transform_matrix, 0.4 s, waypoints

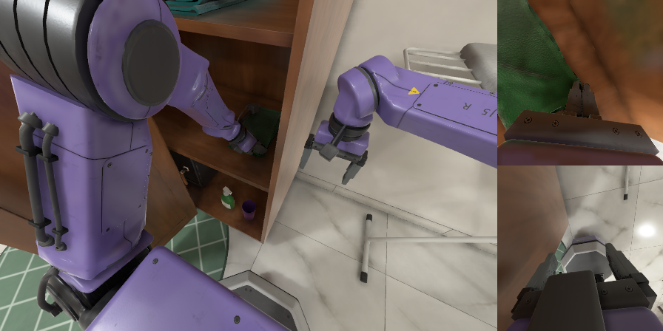R 458 0 672, 0 0 -100, 0 -100 0, 94. L 536 207 583, 52 -40 -76, -55 -83 6, 6. Camera 119 36 1018, 57 30 -76, 47 -88 0
right matrix: 1.000 0.000 0.000 0.458 0.000 -1.000 0.000 0.000 0.000 0.000 -1.000 0.672; gripper: 0.094
left matrix: 0.651 -0.552 0.520 0.536 -0.387 -0.832 -0.398 0.207 0.652 0.057 -0.756 0.583; gripper: 0.006

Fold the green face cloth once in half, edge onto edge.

left matrix: 0.649 -0.556 0.518 0.536 -0.391 -0.829 -0.400 0.205 0.652 0.057 -0.756 0.590; gripper: 0.030
